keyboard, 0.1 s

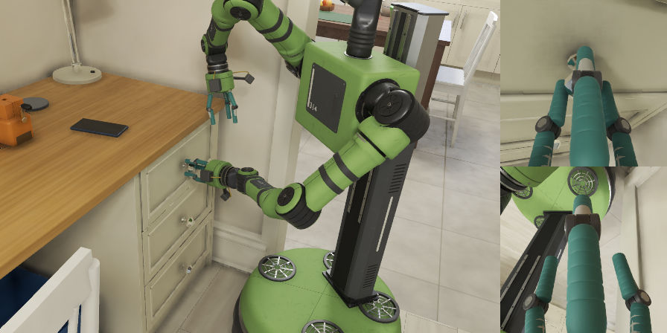R -31 571 1304, 21 96 -17, -72 27 64, 67. L -131 727 1260, -78 20 60, 31 -69 65, 34. Camera 1347, 4 49 87, 100 -8 0

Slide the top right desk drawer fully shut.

L> a1 x34
